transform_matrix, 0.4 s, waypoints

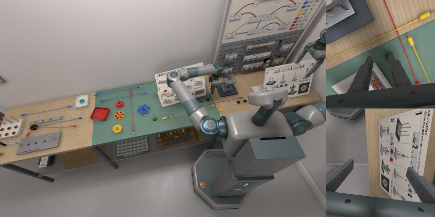R 484 -472 346, 0 0 -100, 100 0 0, 128. L 551 94 89, 0 0 -100, -99 14 0, 38. Base. Camera -378 445 1192, 58 6 -82, -2 -100 -8
right matrix: 0.001 1.000 -0.004 0.484 1.000 -0.001 -0.001 -0.472 -0.001 -0.004 -1.000 0.346; gripper: 0.128
left matrix: -0.142 -0.990 0.000 0.551 -0.990 0.142 0.001 0.094 -0.001 0.000 -1.000 0.089; gripper: 0.038
base: 0.000 0.000 0.000

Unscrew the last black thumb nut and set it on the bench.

right matrix: 0.001 1.000 -0.005 0.483 1.000 -0.001 0.000 -0.472 0.000 -0.005 -1.000 0.347
left matrix: -0.890 -0.456 0.006 0.600 -0.456 0.890 0.002 0.041 -0.006 -0.001 -1.000 0.167
